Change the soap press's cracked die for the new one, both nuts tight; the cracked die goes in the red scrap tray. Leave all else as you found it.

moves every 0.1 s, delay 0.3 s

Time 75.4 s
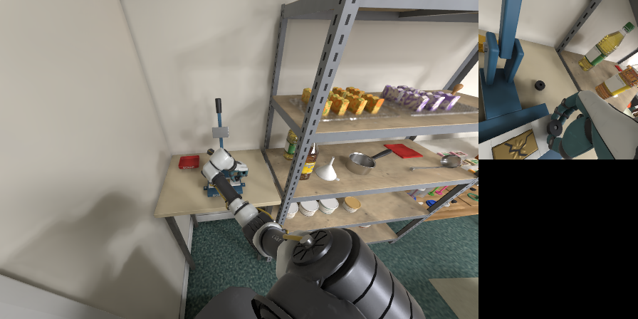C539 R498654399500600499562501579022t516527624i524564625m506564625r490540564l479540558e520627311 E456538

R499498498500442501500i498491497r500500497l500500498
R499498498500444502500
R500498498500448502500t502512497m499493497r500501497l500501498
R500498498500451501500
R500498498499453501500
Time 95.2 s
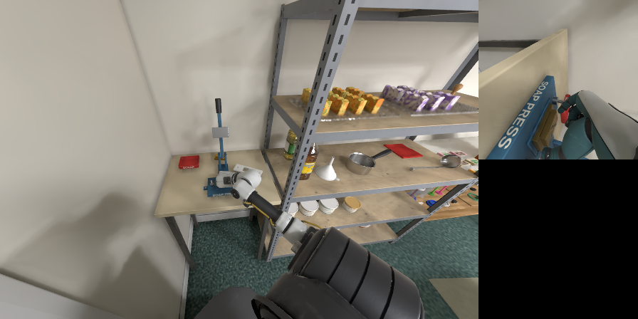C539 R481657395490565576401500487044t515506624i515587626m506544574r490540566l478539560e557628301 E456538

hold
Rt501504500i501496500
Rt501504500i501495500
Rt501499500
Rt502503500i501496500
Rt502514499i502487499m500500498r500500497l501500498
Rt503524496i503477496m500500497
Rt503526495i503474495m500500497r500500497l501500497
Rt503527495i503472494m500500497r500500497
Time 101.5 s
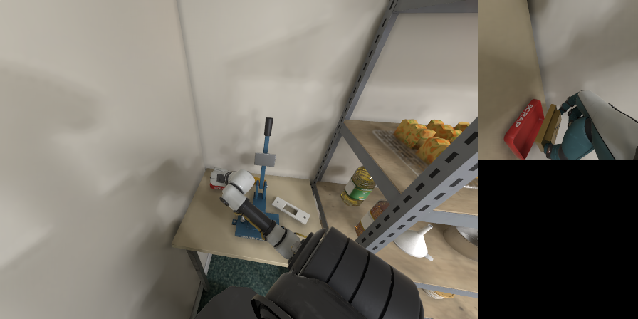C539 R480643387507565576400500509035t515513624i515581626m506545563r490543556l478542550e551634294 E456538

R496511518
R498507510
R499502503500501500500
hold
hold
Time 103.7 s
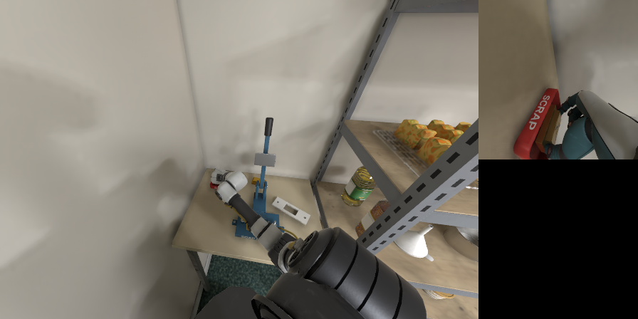C539 R478661403512567573401500517035t514513624i515581626m506545563r490543556l478542550e537635298 E456538

hold
R500499499t500520497i502478496
Rt500507500i501493500
Rt500499500i500501500
Rt500497500i500504500
Rt499496500i500505500
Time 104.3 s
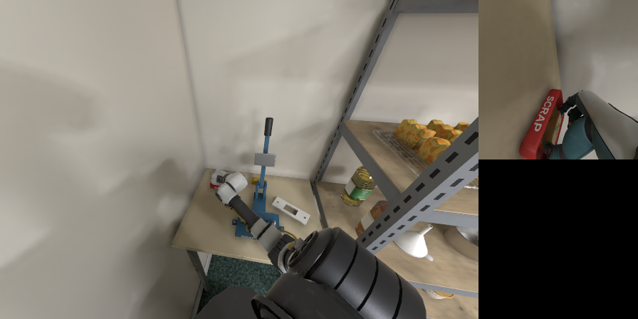C539 R478662403512567573401500517035t514513624i515581626m506545563r490543556l478542550e537635298 E456538

hold
hold
R499494499
R500489499500501500500t502501500m500499511r500497510l501497509
R501482499500504500500t502506500i501495500m500499510
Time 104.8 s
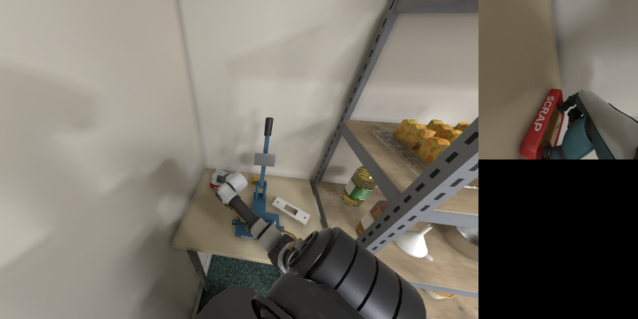C539 R478662403512567573401500517042t514509625i515586626m506545563r490543556l478542550e537635298 E456538

R502478499500509500500t501501500i500498500m500500508r500498508
R503478501499517501500t500507500i500493500m500500502r500500502l500500501
R506481502499525501500t500499500i499500500m500500501r500500501l500500501
R510485504498531501500
R513488505498534500500t500498500i500501500
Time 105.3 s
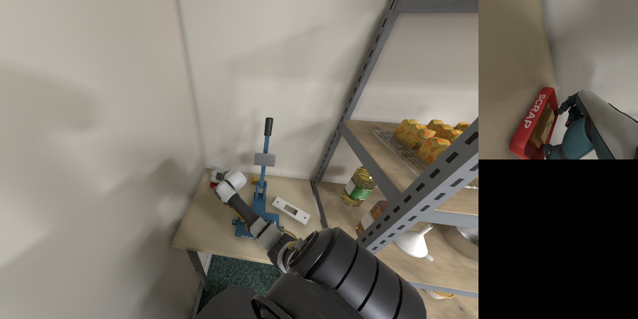C539 R479657403516567572402500522037t515512625i516583626m506544573r490540565l479539559e536635298 E456538

R516489506499536501500
R518491506499536501500i500500499
R520492506499537501500t500507499i500494499r500500499l501500499
R520494507499536501500t500502500i500498500r500499500
R520495507499536501500t501508500i501492500m500500499r500500499
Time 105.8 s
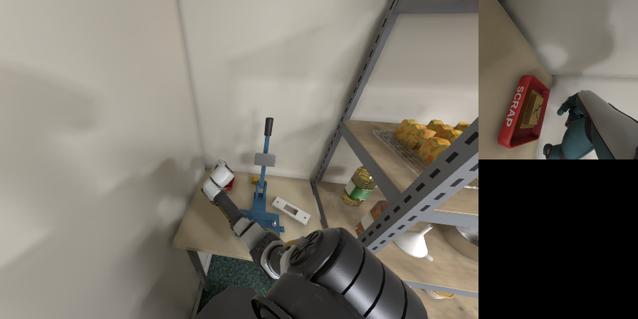C539 R485650405548570553426499567036t515511625i515582626m506544574r490540566l478539560e522634300 E456538

R520497507499536501500t500499500i500499500m500500501r500500501
R519498507500535502500t500499500i500501500m500500501l500500501
R519500506500535502500t500498500i500502500
R519502504500532502500
R522503502500528501500t500501500i500499500r500500499
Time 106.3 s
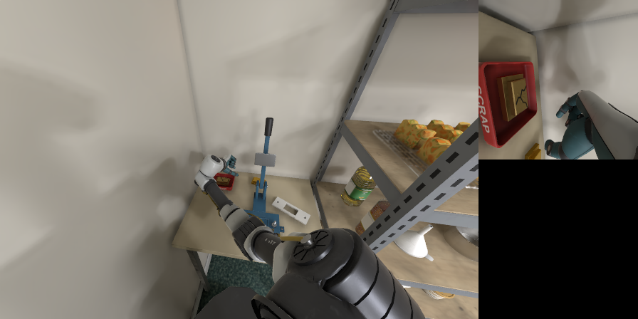C539 R496648407568572514479500598027t515518624i515576625m506544574r490540566l479539559e509626310 E456538

R528504499500520501500
R534504496501512501500
R539504493501506500500
R539503493500502500500
R531501494
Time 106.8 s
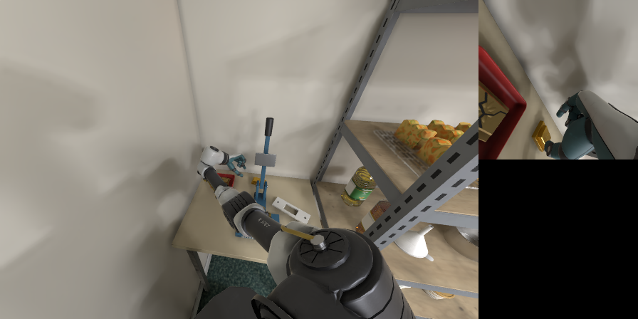C539 R507650408564574480530500595029t515516624i515577625m506544575r490540566l479539560e502612322 E456538

R520500496
R509499497
hold
hold
hold
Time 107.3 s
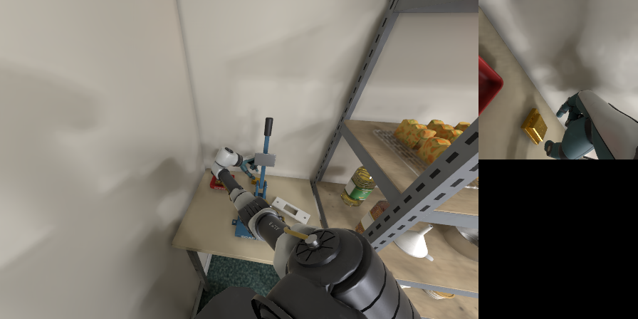C539 R523653406562575476535500594029t515516624i515577625m506544575r490540566l479539560e514618320 E456538

hold
hold
R500499498
hold
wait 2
R502499498t500501500i500499500
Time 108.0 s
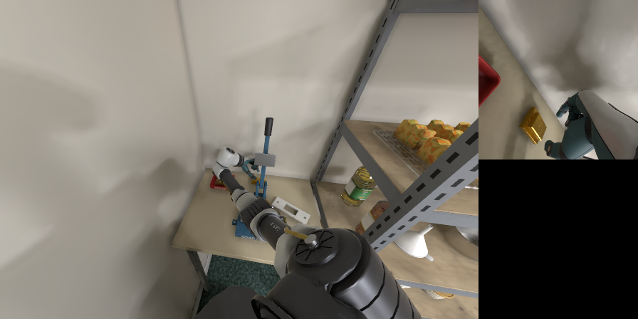C539 R524653406562574476535500594029t515516624i515577625m506544575r490540566l479539560e516619320 E456538

R503501498
R505504497t500506500i500495500m500500499l500501499
R506507497t499500500i499500500
R507511497t499500500i500501500
R506515497t500499500i500501500
R504516497m500500501
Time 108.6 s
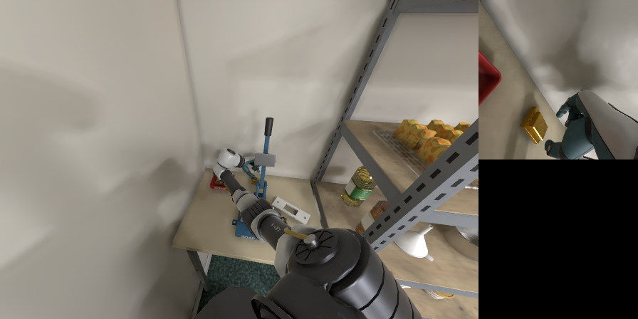C539 R525654405562574476535500594026t515518624i515575625m506544574r490540566l479539560e516619320 E456538

R501514498t500505500i500496500
R500509498i500496500
R499505499501499500500t500505500i500496500
R500502499t500504500i500496500
Rt500504500i500496500
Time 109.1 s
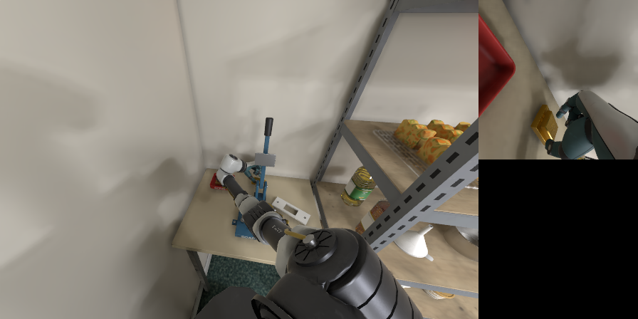C539 R527662405563574476535500594024t515519624i515574625m506544574r490540566l479540559e517621318 E456538

Rt501505500i500495500
Rt501500500i500495500
Ri500494500
Rt501508499i501494499m500500499
Rt503519496i503486496m500500497r500501498l500500498
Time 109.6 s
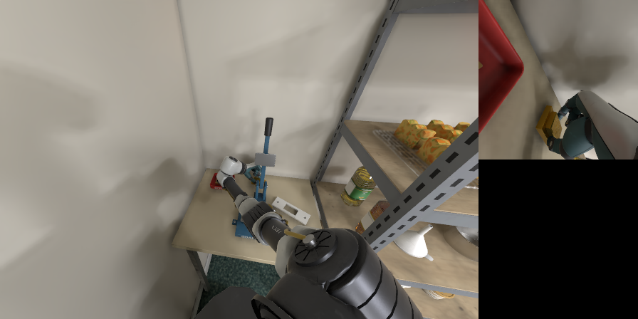C539 R527663405563574477534499594017t514524625i515570625m506543575r490540566l479540559e517621318 E456538

Rt504528491i504478492r500500497
Rt504528491i504475491m500500497r500500497l501500497
Rt503528490i504474490m500500497r500500497
Rt503527491i504473490m500500497r500500497l501501498
R500498498m500500497r500500497l500500498
R500496498
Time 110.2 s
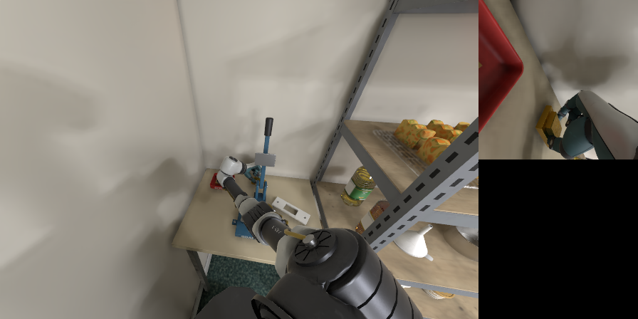C539 R527663405563574478534499594015t514526624i515568626m507544571r490540563l479540557e517621318 E456538

R500491498m500500497r500501497l500500498
R500483499t502520495i504480494m500500497l500501498
R494477500t500516496i503483495m500500497r500501498l500501498
R485476501t500519495i503480494m500501497r500501498
R472480502t500522493i503477492l500501499
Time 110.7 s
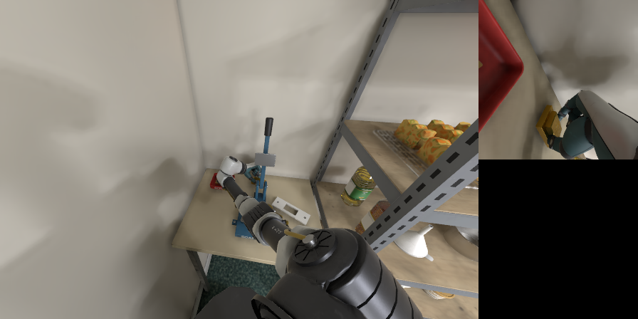C539 R527663404563575477534500594014t515526624i514568626m507544567r490540559l479540554e518621318 E456538

R461485505t501524492i504475491r499501499
R457487503500498500500t501527491i505473490r499502499
R458485498500495500500
R466481490500490500500r500501500
R474476480501486500500t502526491
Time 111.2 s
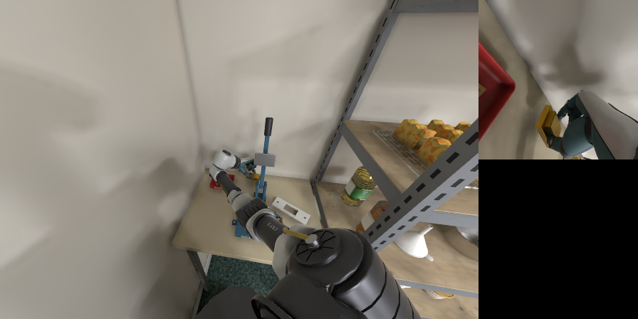C539 R517655406563575477534500594015t515527625i515568626m507545563r490542556l478542551e510617320 E456538

R482475472500484500500
R484474464500483500500
R484474458500482500500t504526491
R484477453500483500500
R484483451500485500500
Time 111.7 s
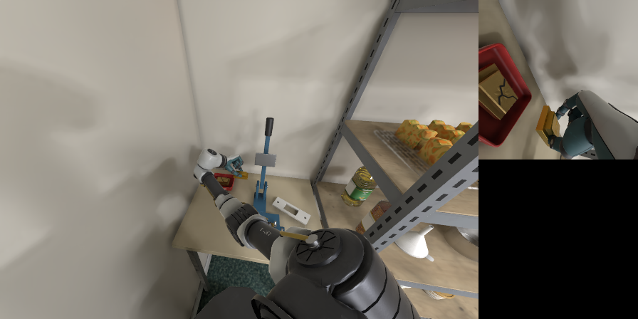C539 R502647401566575489517499599014t514527624i519568626m507545563r490543556l478542551e505621313 E456538

R487490458500489500500t505526491
R490495469500493500500
R495497483500496499500
R498498493
R499498498500500500500
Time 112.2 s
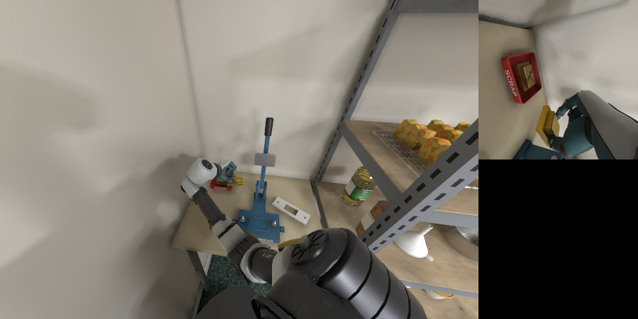C539 R494638380566575507490499599014t514527624i519569626m507545563r490543556l478542551e507634295 E456538

hold
hold
hold
Rt505526491
B498502498
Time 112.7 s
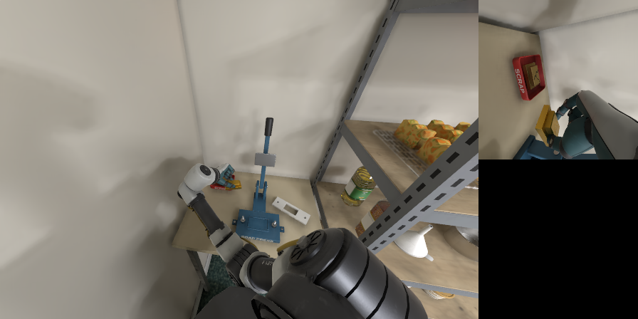C539 R493638376566574510487499599014t515527624i519569626m507545563r490543556l478542551e506635290 E456538

B493507493
B485514486
B477522478
B470529471
B464535465
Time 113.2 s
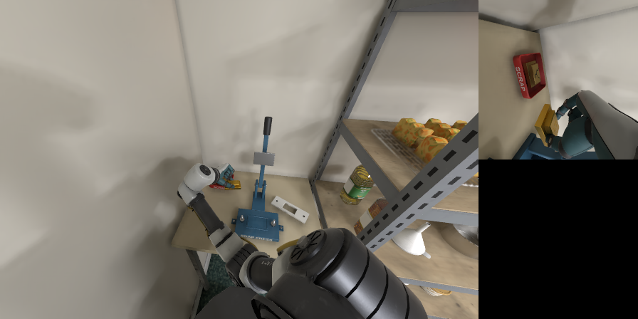C539 R493639375566575509487500599015t518527625i519569626m507545563r490543556l478542551e506635290 E456538

B460539462
B459541460
B459541460
B461539462
B464535465
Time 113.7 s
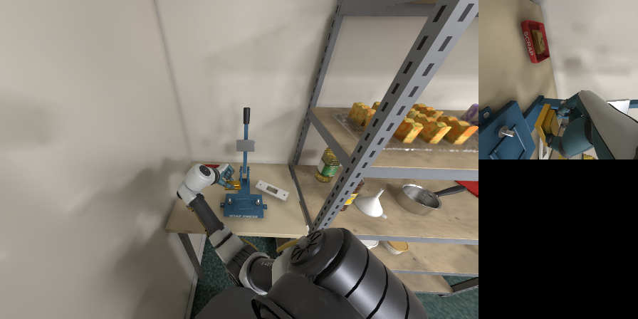C539 R493638376566575509487499599015t518527625i519569626m507545563r490543556l478542551e505635293 E456538

B469531469
B475524475
B482518482
B490509490
hold
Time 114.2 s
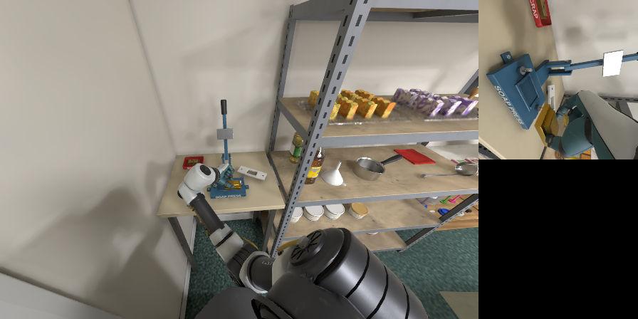C539 R493638377566575510487499599015t518527625i519569626m507545563r490543556l478542551e505635294 E456538

hold
Rt501526491i501472489
hold
hold
hold
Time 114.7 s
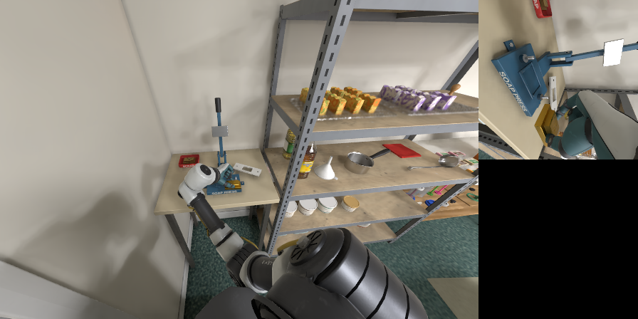C539 R493639377566575509487499599015t518527625i519569626m507545563r490543556l478542551e506635291 E456538

hold
hold
hold
R500497499
R499497499
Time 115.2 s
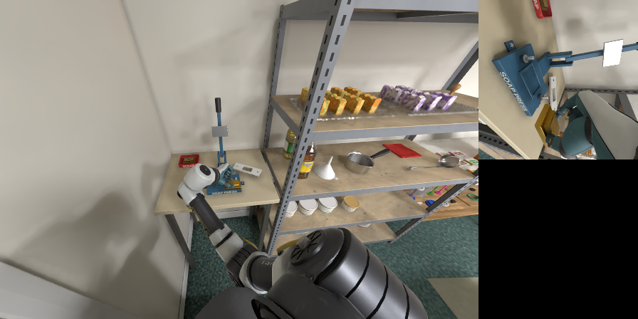C539 R493638376566574509487499599015t518527625i518569626m507545563r490543556l478542551e506635291 E456538

R497497502
R494498508
R489500518
R484504527
R480511534
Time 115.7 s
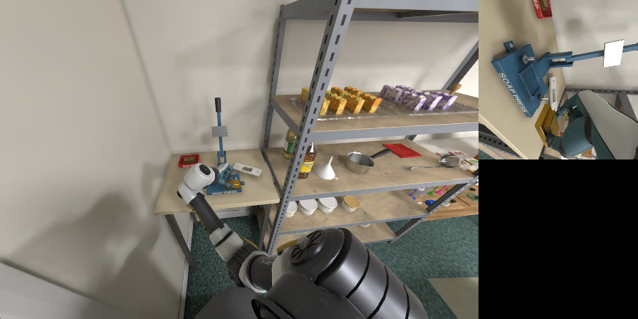C539 R492638377566575509487499599015t518527625i518569626m507545563r490543556l478542551e506635291 E456538

R479518536
R481523534
R483524529
R488519519
R493511510501500501500
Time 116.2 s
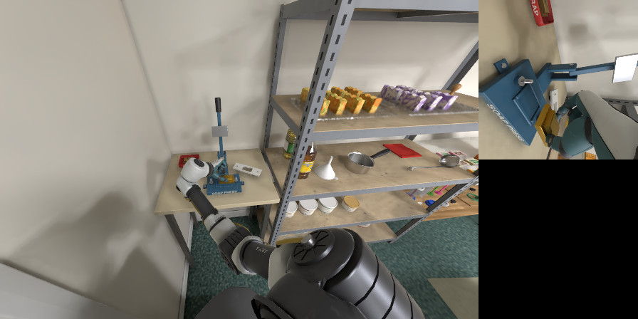C539 R484645393566574509487500599015t518527625i518569626m507545563r490543556l478542551e500628300 E456538

R497503504
hold
hold
hold
hold
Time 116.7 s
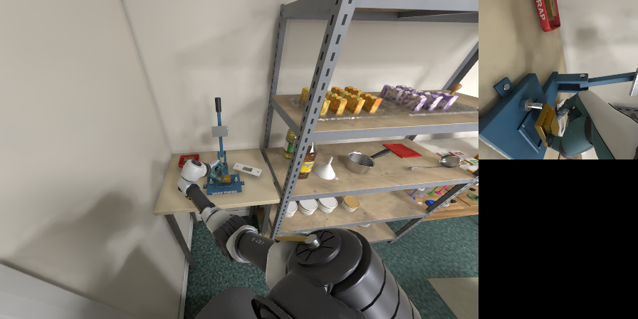C539 R480653400566575509487499599015t518527625i518569626m507545563r490543556l478542551e496622306 E456538

Rt501525492
hold
R499496499
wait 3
R500497497500500499500
R500497497501500499500
R500498496502500498500
R500498495503499498500
R500499494503499497500
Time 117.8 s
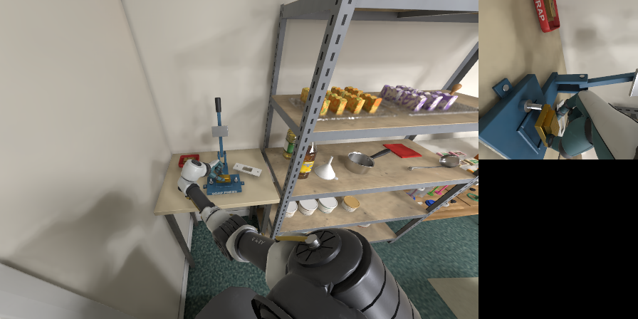C539 R480653401566574509487499599015t517527625i518568626m507545563r490543556l478542551e496622306 E456538

R500500495502499498500
R499503496501499498500
R499504497501499499500
R500505498
R500504499
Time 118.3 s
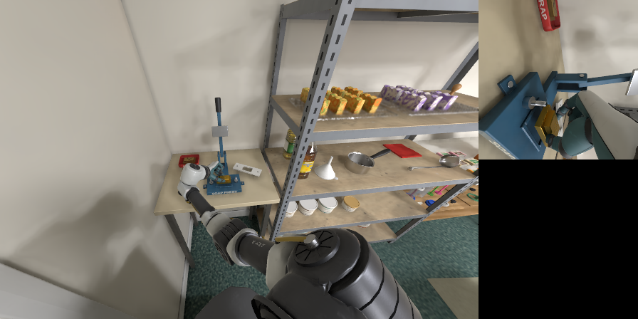C539 R480654399569572513486496599015t517527625i518568626m507545563r490543556l478542551e496624304 E456538

R500503499
hold
R500498498
hold
hold
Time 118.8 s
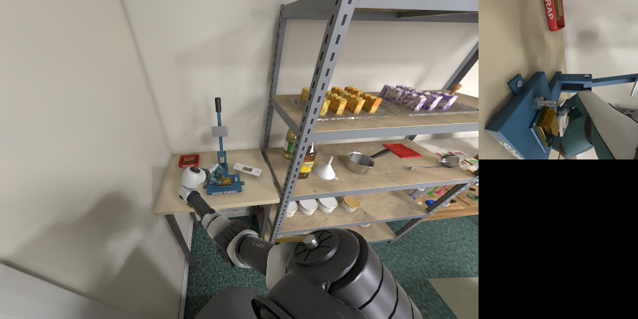C539 R480657399569571514485495599015t517527625i518568626m507545563r490543556l478542551e497625304 E456538

hold
hold
R500498498
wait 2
R500499498t500513497i500485496
Rt501500500i501500500
Rt500498500i500502500
R501499499t501496500i501504500
Rt500491500i500507500m500499503r500499502l500499501
Rt499491500i498506500m500499506r500498505l500500503
Rt499492499i498502499m500500506r500499504l500499504
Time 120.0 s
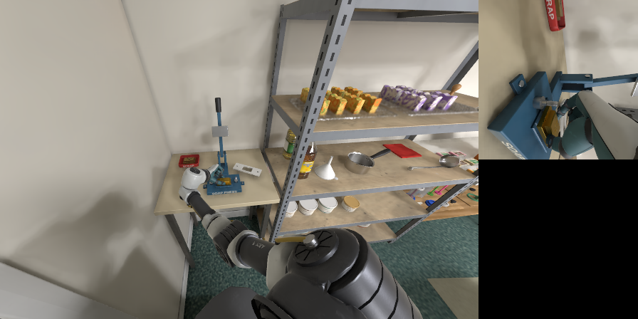C539 R480658399569571514485495599017t517525625i518570626m507545563r490543556l478542551e497625304 E456538

Rt499498499m500500506r500497504
R500496498t499502500i499499500m499500505r500498504l501498504
R500492498i499500500m499500504
R501486499500501501500t499501500m500500503r500500502l500500502
R504479502500503504500r500500502l500500502
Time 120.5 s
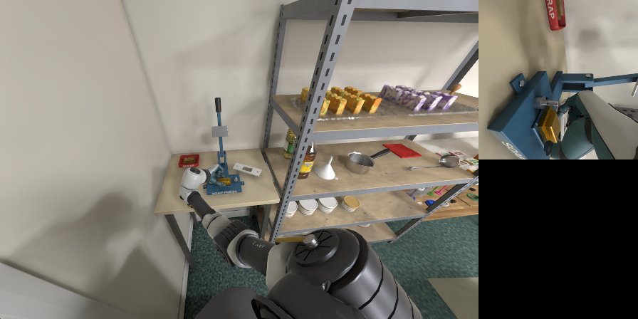C539 R480658399569571514485495599029t516515624i516575625m507544570r490541561l478541555e497625304 E456538

R511475508499506509500t500497500i500503500
R520475516498510514500t500498500r500501501
R531480524498513520500t500495500i500505500r500501501
R540486531499516524500
R546493535501518526500t500494500i500505500
